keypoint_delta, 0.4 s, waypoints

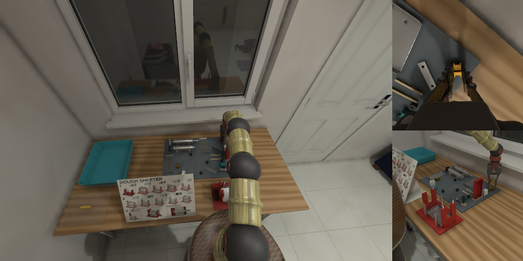R 233 1055 837, 0 100 1, 73 -1 68, 19. Base. Camera 1089, 0 74 67, 100 0 0

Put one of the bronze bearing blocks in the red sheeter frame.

R505361480513501513486501486 B500500500
